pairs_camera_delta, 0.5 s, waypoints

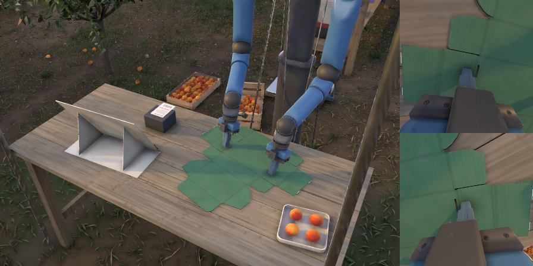R 123 49 1733, -9 88 47, -69 -40 60, 0. L 310 162 1576, -15 85 50, -70 -45 56, 0. Base. Camera 1120, -3 -79 -61

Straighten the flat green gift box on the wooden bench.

R: position x=-33 y=+43 z=-43 rotation rx=-0.7 ry=-11.0 rz=-8.2 grip=+1 | L: position x=+14 y=+7 z=+4 rotation rx=+0.1 ry=-10.3 rz=-8.6 | base forward=+0 left=+0 turn_left=+0.0
